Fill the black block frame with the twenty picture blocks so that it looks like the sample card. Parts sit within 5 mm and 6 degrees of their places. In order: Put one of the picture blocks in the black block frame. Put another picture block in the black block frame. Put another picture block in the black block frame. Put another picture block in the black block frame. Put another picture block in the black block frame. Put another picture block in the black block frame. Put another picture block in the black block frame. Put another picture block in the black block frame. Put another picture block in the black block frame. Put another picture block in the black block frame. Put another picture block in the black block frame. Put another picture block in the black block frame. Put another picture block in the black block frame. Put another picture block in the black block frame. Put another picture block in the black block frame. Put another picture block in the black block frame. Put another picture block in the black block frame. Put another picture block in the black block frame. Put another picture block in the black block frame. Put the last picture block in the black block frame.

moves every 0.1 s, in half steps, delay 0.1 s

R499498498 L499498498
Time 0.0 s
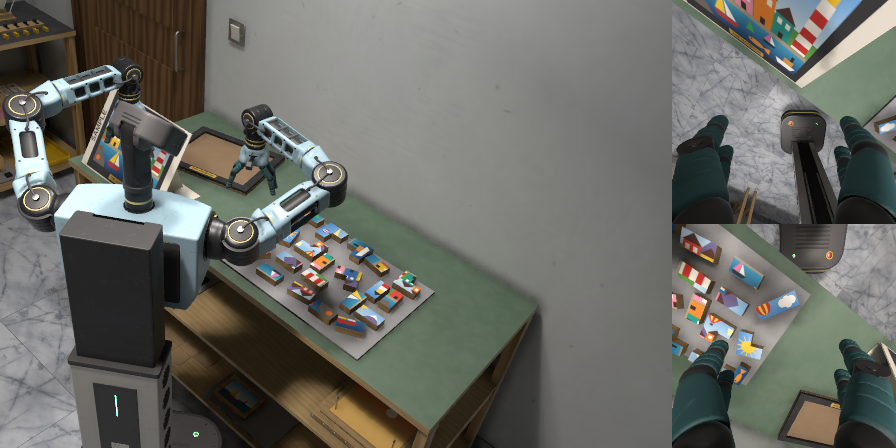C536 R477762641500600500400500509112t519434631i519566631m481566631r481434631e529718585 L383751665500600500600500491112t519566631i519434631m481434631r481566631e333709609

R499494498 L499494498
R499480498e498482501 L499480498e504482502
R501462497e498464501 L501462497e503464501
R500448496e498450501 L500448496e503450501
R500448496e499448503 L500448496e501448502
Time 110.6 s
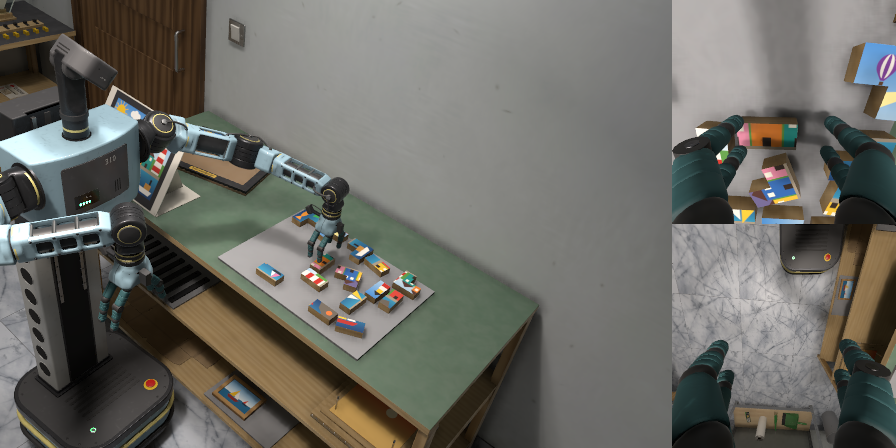C536 R431752494500600500557500582112t519434631i519566631m481566631r481434631e357708476 L542809630500600500560500580084t519550631i519450631m481450631r481550631e472748661

B555498499
B557497499
B558497500
B557498500
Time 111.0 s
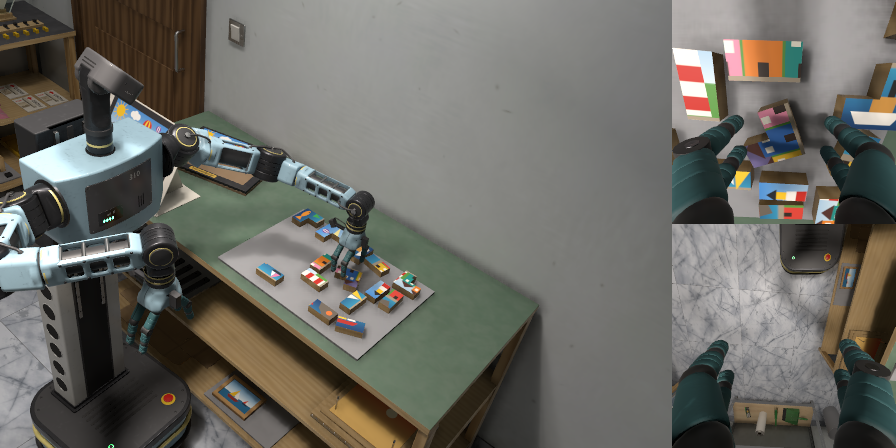C536 R449752480500600500557500582112t519434631i519566631m481566631r481434631e375708462 L561809616500600500560500580084t519550631i519450631m481450631r481550631e491748647

B555498500
B551498500
B547498500
B542498499
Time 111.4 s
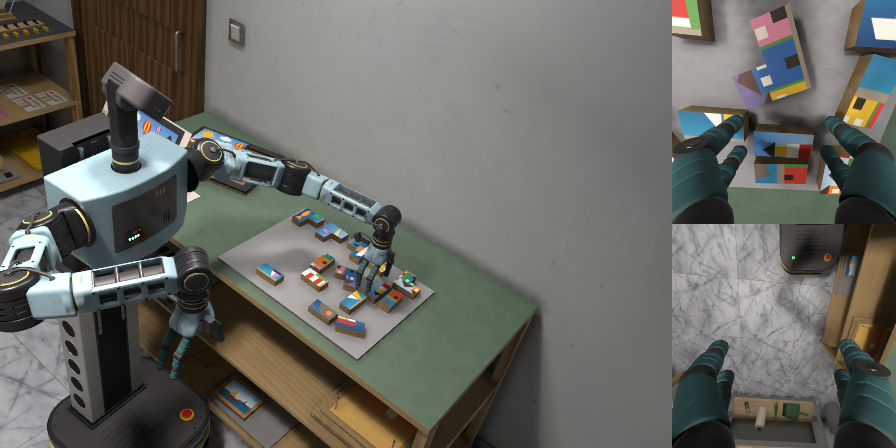C536 R467752467500600500557500582112t519434631i519566631m481566631r481434631e393708449 L579809603500600500560500580084t519550631i519450631m481450631r481550631e508748634

B536498500
B528499500
B520499500
B511499500
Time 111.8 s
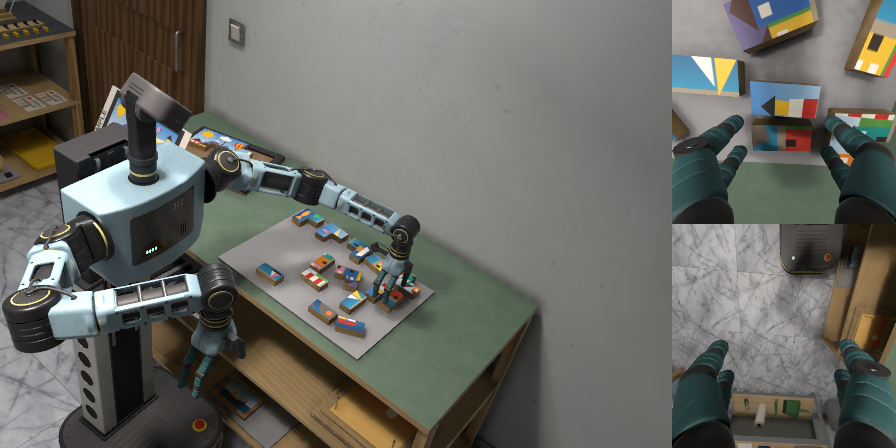C536 R477752459499600500557500582112t519434631i519566631m481566631r481434631e402708441 L589809595500600500560500580084t519550631i519450631m481450631r481550631e518748627

hold
hold
hold
hold
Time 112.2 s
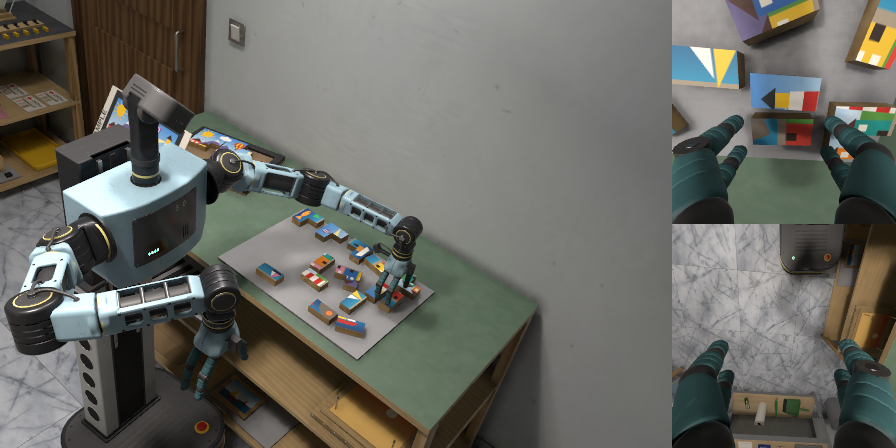C536 R477752459500600500557500582112t519434631i519566631m481566631r481434631e403708440 L589809595500600499560500580084t519550631i519450631m481450631r481550631e519748626

hold
hold
L499502499
L499506496
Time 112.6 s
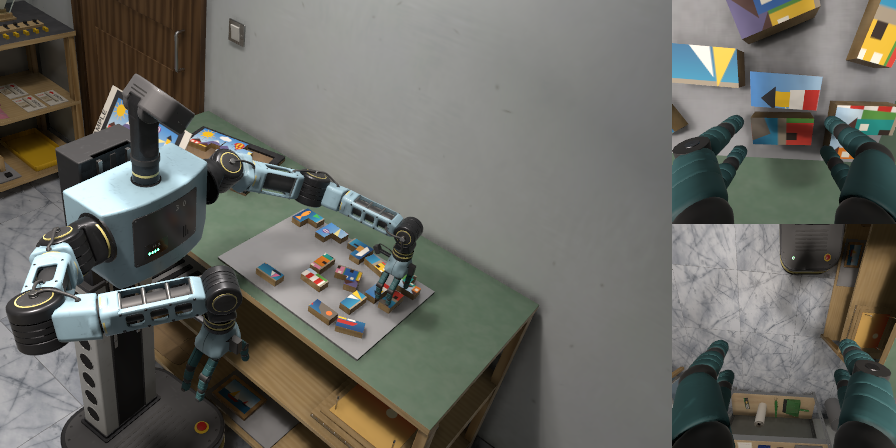C536 R477752458500600500557500582112t519434631i519566631m481566631r481434631e403708440 L589809594500600500560500580084t519550631i519450631m481450631r481550631e519748626

L502508493
L503510492
L503510492
L502512493
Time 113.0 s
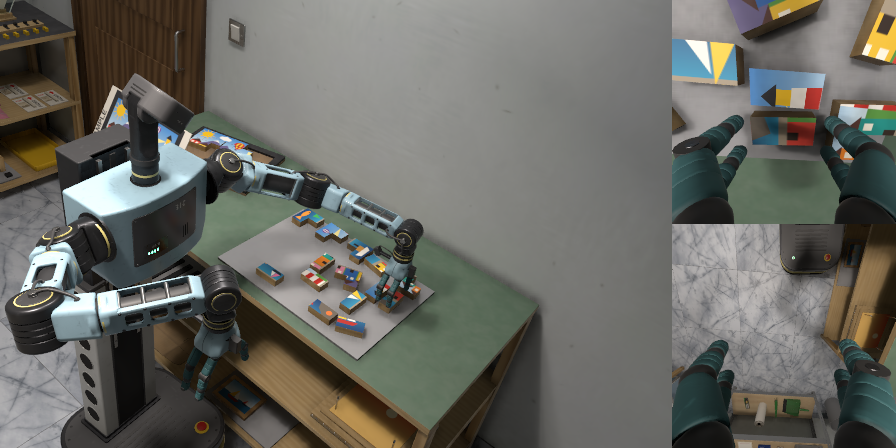C536 R477752458500600500557500582112t519434631i519566631m481566631r481434631e403708440 L590811593500600500560500580084t519550631i519450631m481450631r481550631e520749624

L500512497
L497514500
L497514500
L497514500
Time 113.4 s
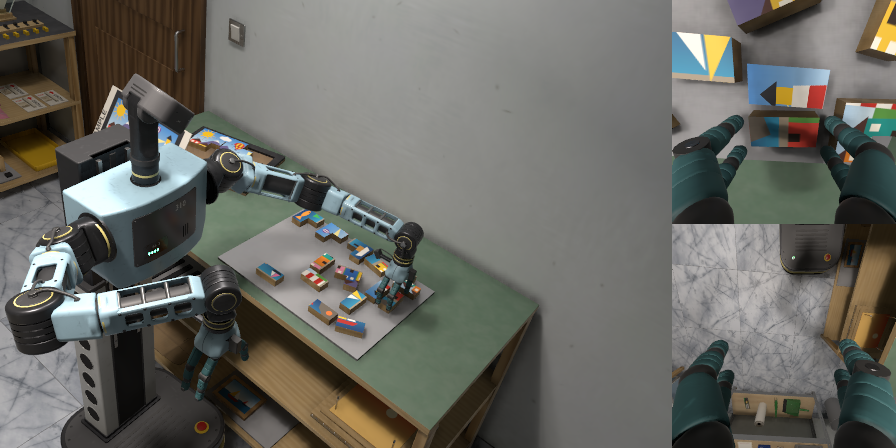C536 R477752458500600500557500582112t519434631i519566631m481566631r481434631e403708440 L590813593500600500560500580084t519550631i519450631m481450631r481550631e520749622

L497514500
L497512500
hold
hold
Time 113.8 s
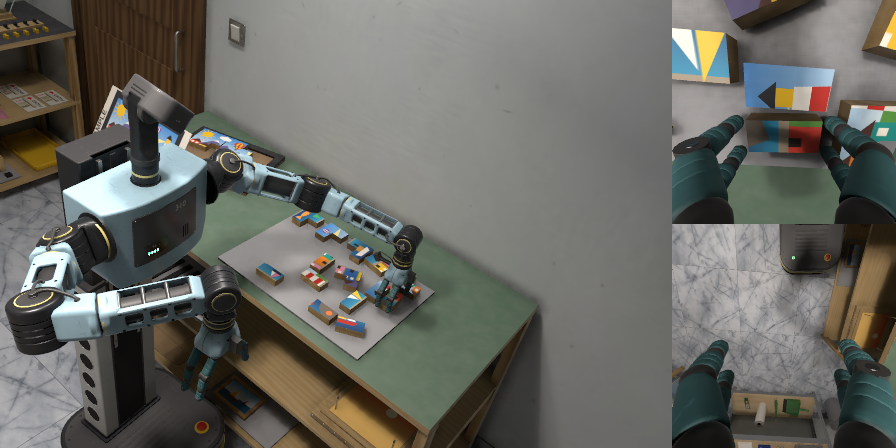C536 R477752458500600500557500582112t519434631i519566631m481566631r481434631e403708440 L590815593500600500560500580084t519550631i519450631m481450631r481550631e520750622

hold
Lt500490500i500508500m500507501r500491500
Lt500489500i500511500r500489500
Lt500495500
Li500502500m500504500r500499500
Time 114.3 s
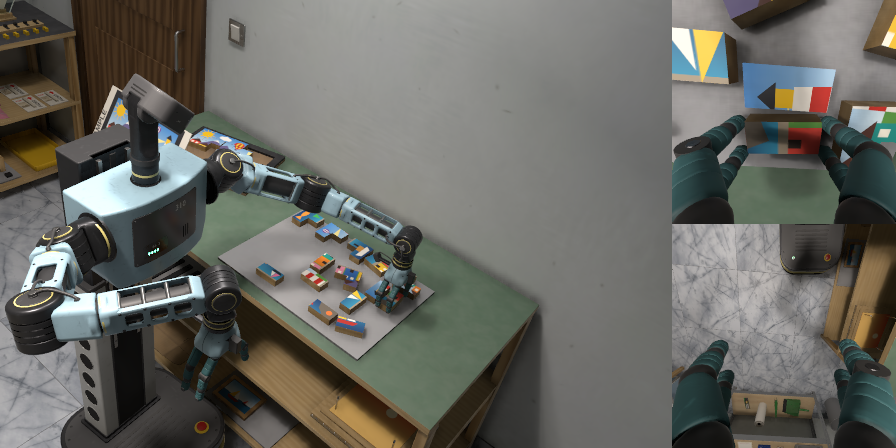C536 R477752458500600500557500582112t519434631i519566631m481566631r481434631e403708440 L590816593500600500560500580076t519545631i519453631m481452631r481545631e520750622

Lt500495500i500509500m500510500r500493500
Lt500490500i500515500m500516500r500487500
Lt500488500i500517500m500517500r500484500
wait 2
L497488500
L497474500
L497456500
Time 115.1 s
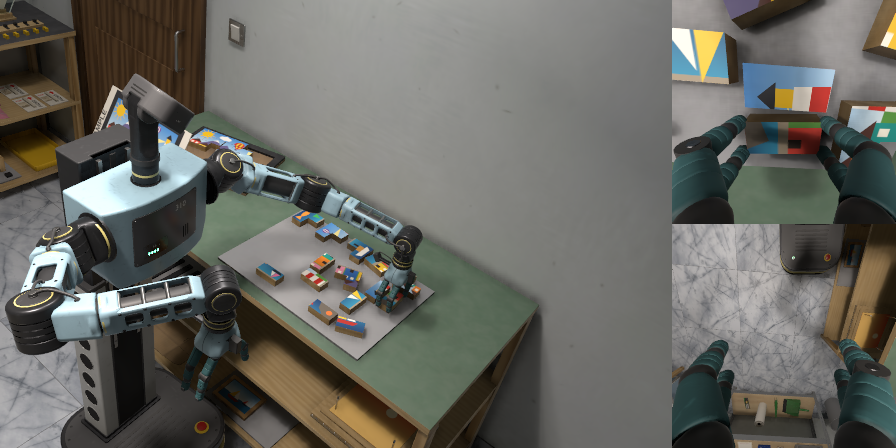C536 R477752458500600500557500582112t519434631i519566631m481566631r481434631e403708440 L590814593500600500560500580075t519544631i519454631m481454631r481544631e520750622

L494446503
L486450514
L472460532500498500500
L452472560500496500500
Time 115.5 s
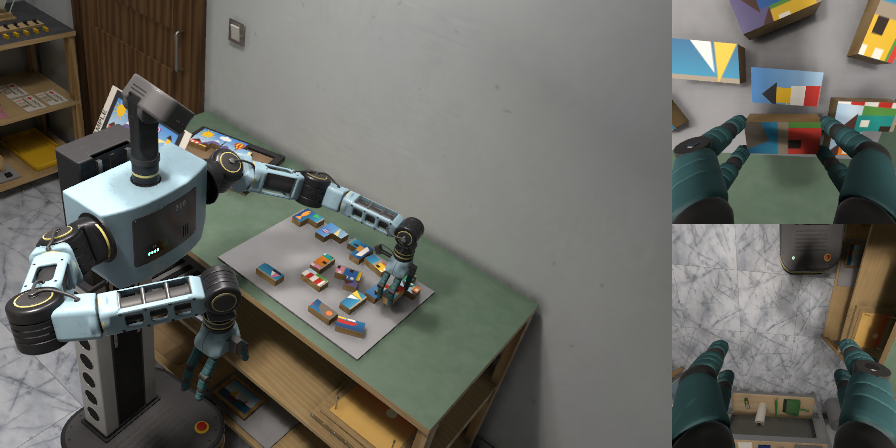C536 R477752458500600500557500582112t519434631i519566631m481566631r481434631e403708440 L589807594500600500560500580074t519544631i519454631m481454631r481544631e519747627

L433480586500494500500
L414486615500492500500
L399490632499490501500
L391492643500488503500
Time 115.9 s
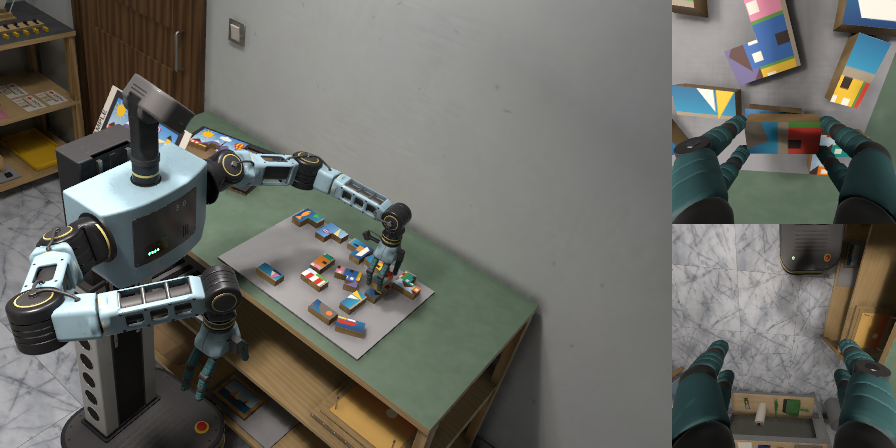C536 R477752459500600500557500582112t519434631i519566631m481566631r481434631e403708440 L576805613502600500556499583074t519544631i519454631m481454631r481544631e510740646

L386494645500488503500
L386494645500488503500
L386496647500488503500e417364543
L386496650500486503500
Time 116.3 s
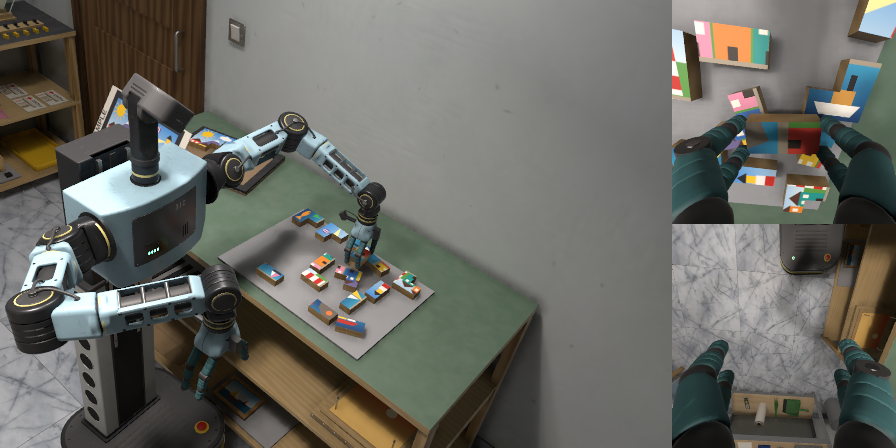C536 R477752458500600500557500582112t519434631i519566631m481566631r481434631e403708440 L561805632501600500552499585074t519544631i519454631m481454631r481544631e496717658

L386498650500486503500
L385500652499486501500
L388502649499488501500
L397502638500488500500
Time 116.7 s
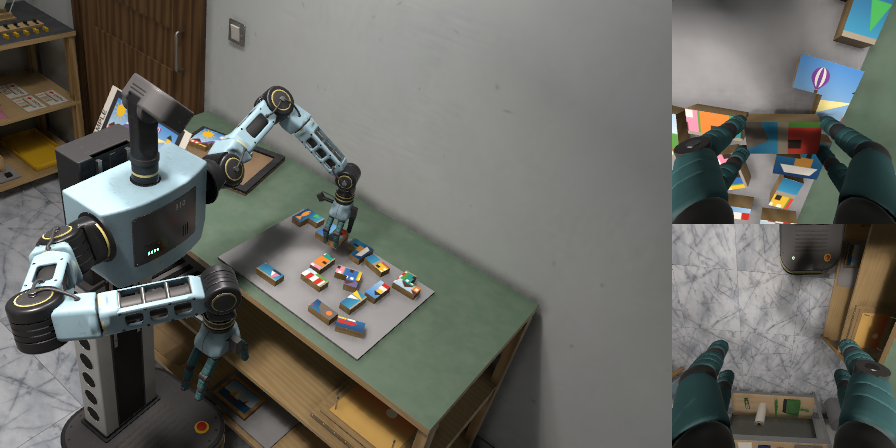C536 R477752459500600500557500582112t519434631i519566631m481566631r481434631e403708440 L544805655501600499546500589074t519544631i519454631m481454631r481544631e483703661

L410504620501490501500e442478511
L429506590501492501500
L449506565501494501500
L469504538
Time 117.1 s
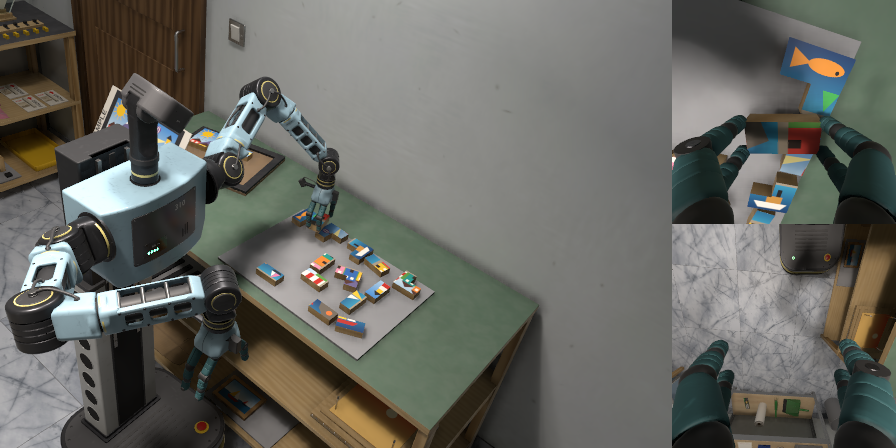C536 R477752459500600500557500582112t519434631i519566631m481566631r481434631e404708440 L531806671501600499542500591074t519544631i519454631m481454631r481544631e475700663

hold
hold
L496498501
hold
hold
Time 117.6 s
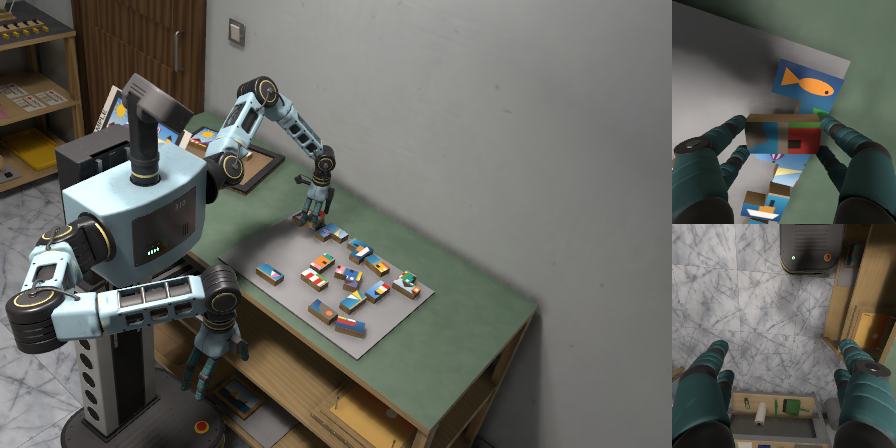C536 R477752458500600500557500582112t519434631i519566631m481566631r481434631e404708440 L530807674500600500541500591074t519544631i519454631m481454631r481544631e474700663

hold
B497500500
B490501500
B482501500
B475501500
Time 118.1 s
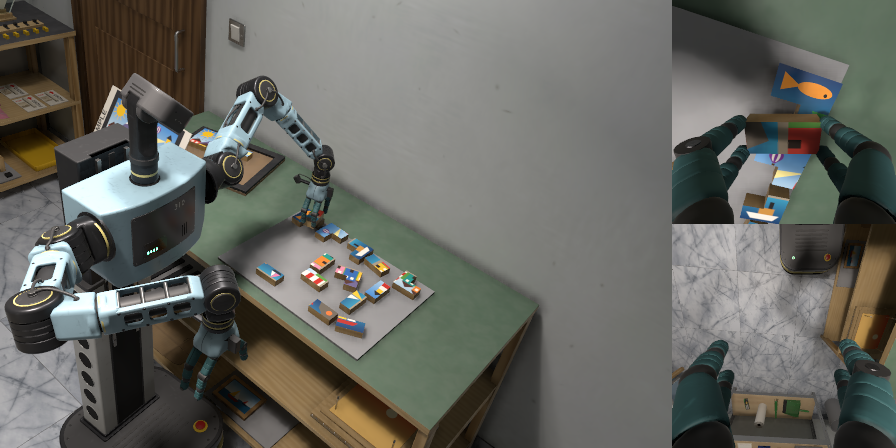C536 R475752460499600500557500582112t519434631i519566631m481566631r481434631e400708443 L527807676500600500541500591074t519544631i519454631m481454631r481544631e471700665

B469502500
B462503499
B456503499
B450503499
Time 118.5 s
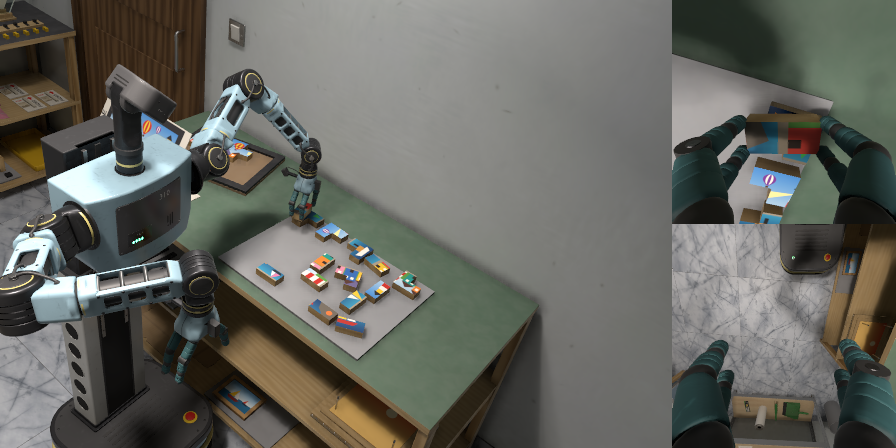C536 R462752470500600500557500582112t519434631i519566631m481566631r481434631e388708452 L515807685500600500541500591074t519544631i519454631m481454631r481544631e459700675

B445503500
B440503499
B436504499
B432504499
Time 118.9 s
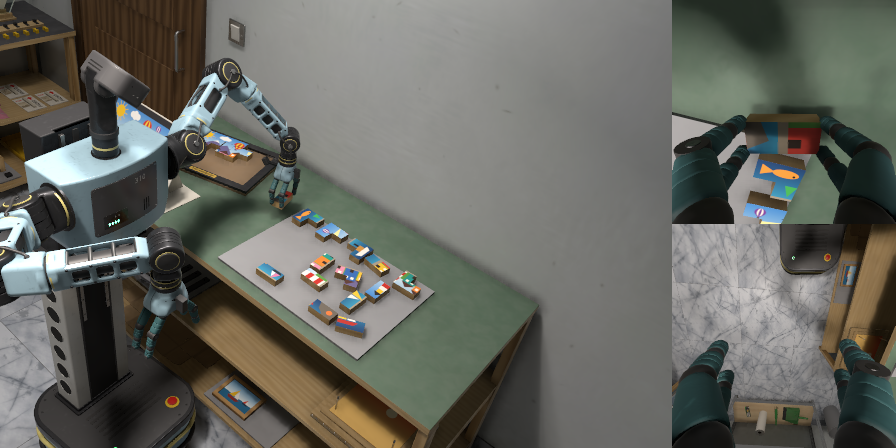C536 R442752485500600500557500582112t519434631i519566631m481566631r481434631e369708467 L496807700500600500541500591074t519544631i519454631m481454631r481544631e440700690

B430504500
B427504500
B426505499
B425505499
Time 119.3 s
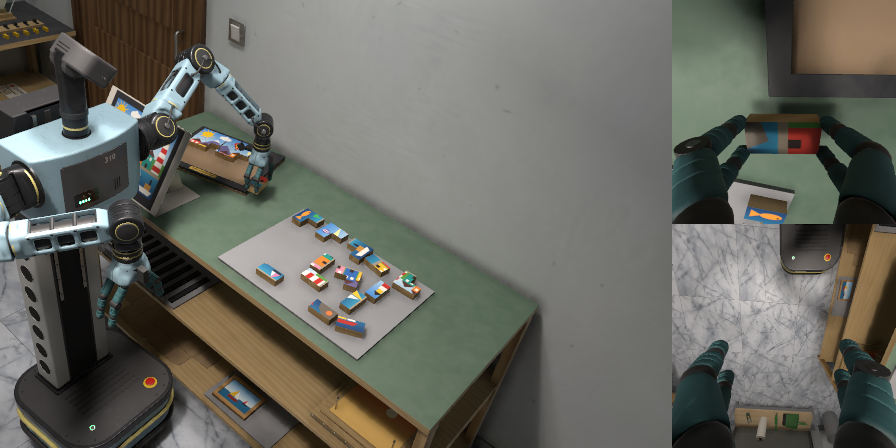C536 R419752504500600500557500582112t519434631i519566631m481566631r481434631e345708486 L472807719500600500542500591074t519544631i519454631m481454631r481544631e417700708

B425505499
B425504499
B427504499
B430504499
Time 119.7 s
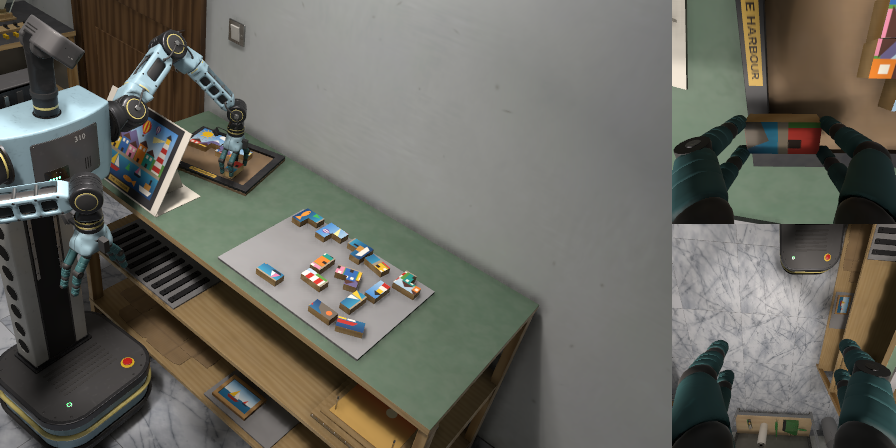C536 R394752524500600500558500582112t519434631i519566631m481566631r481434631e320708506 L448807738500600500542500591074t519544631i519454631m481454631r481544631e392700728

B432505499
B435504500
B440504500
B445503499
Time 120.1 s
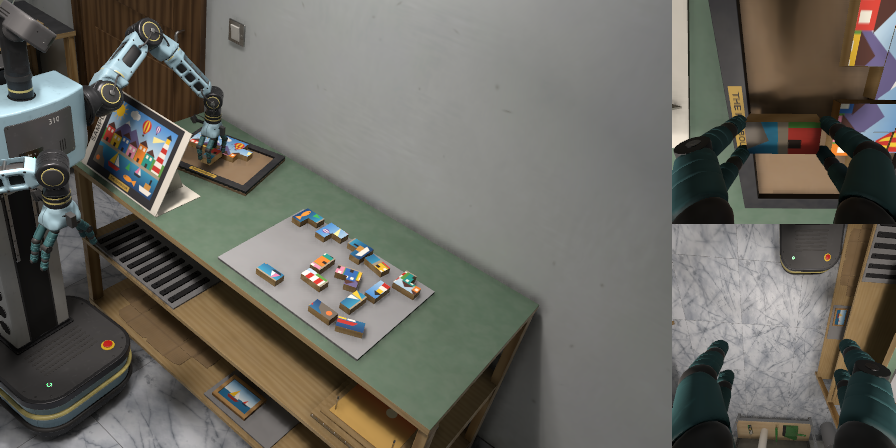C536 R372752541500600500558500582112t519434631i519566631m481566631r481434631e299708523 L427807756500600500542500591074t519544631i519454631m481454631r481544631e371700745

B450503499
B455503500
B461502500
B468502499
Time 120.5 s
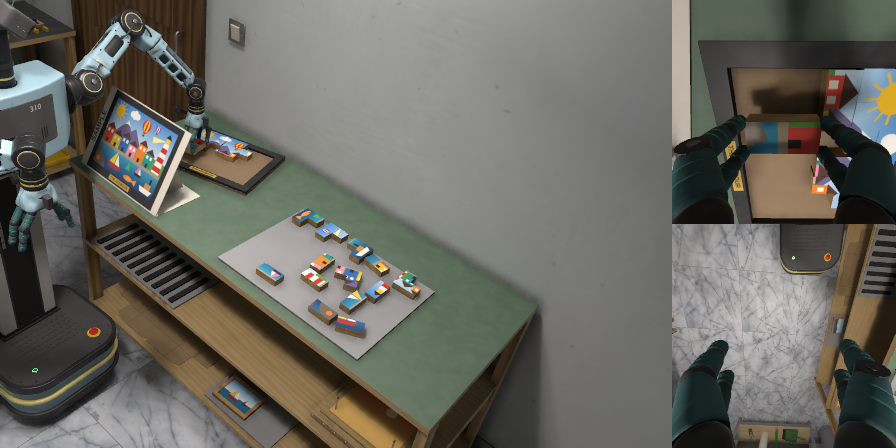C536 R357752553500600500558500582112t519434631i519566631m481566631r481434631e283708535 L412807767500600500542500591074t519544631i519454631m481454631r481544631e356700757

B475501499
B482501500
B489501500
hold
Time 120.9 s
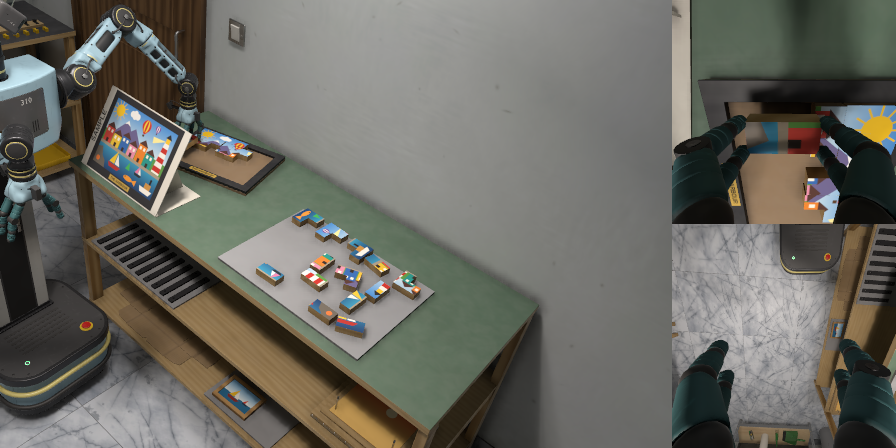C536 R350752558500600500558500581112t519434631i519566631m481566631r481434631e277708541 L405806772500600500542500591074t519544631i519454631m481454631r481544631e350700762

hold
hold
hold
hold
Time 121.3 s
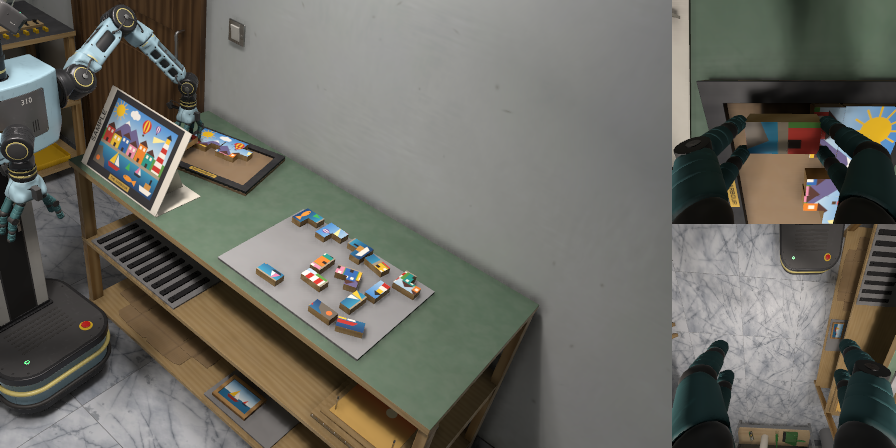C536 R351752558499600500558500581112t519434631i519566631m481566631r481434631e277708541 L406807772500600500542500591074t519544631i519454631m481454631r481544631e350700762

hold
hold
hold
hold
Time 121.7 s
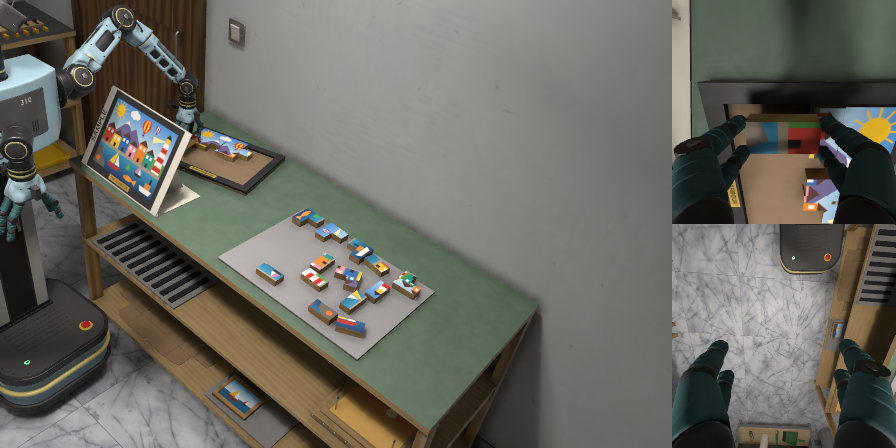C536 R351752558500600500558500581112t519434631i519566631m481566631r481434631e277708541 L406807772500600500542500591074t519544631i519454631m481454631r481544631e350700762

L496500499
L492504497
L489506497
L490508498
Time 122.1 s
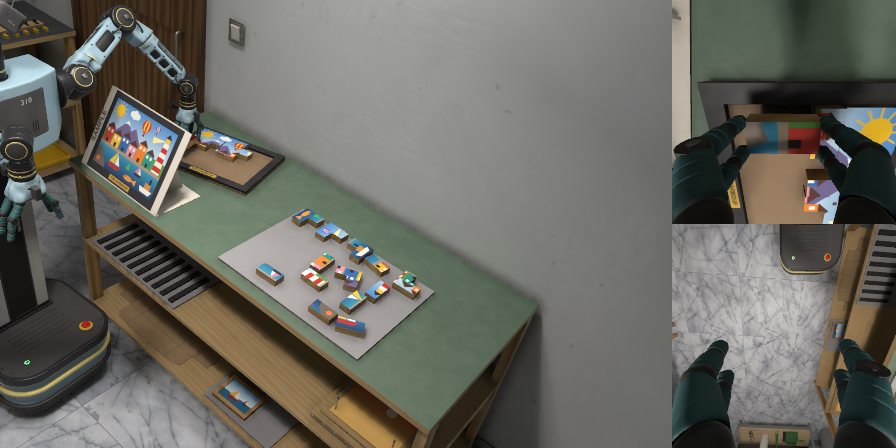C536 R351752558500600500558500581112t519434631i519566631m481566631r481434631e277708541 L405807772500600500542500591074t519544631i519454631m481454631r481544631e350700762

L493510499
L496512499
L497514500
L497514500
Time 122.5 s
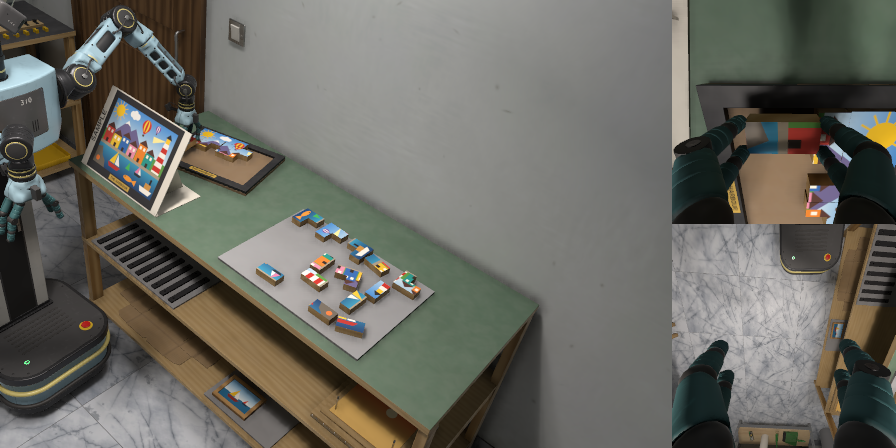C536 R351752558500600500558500581112t519434631i519566631m481566631r481434631e277708541 L405809772500600500542500591074t519544631i519454631m481454631r481544631e351700762

L497514500
L497512500
L499510504
L499504507
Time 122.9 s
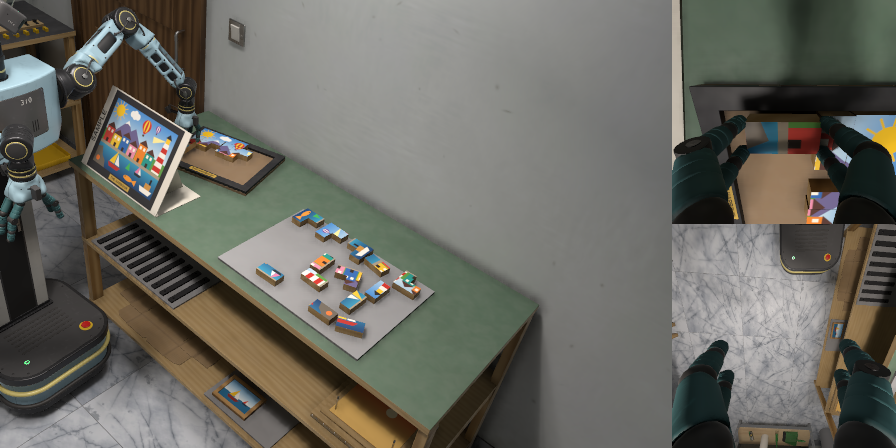C536 R351752558500600500558500581112t519434631i519566631m481566631r481434631e277708541 L405812772500600500542500591074t519544631i519454631m481454631r481544631e352702762

L500502506
Lt500490500i500515500m500515500r500487500
Lt500496500i500507500m500507500r500494500
Lt500501500i500499500m500499500r500501500
Lt500503500i500497500m500497500r500503500
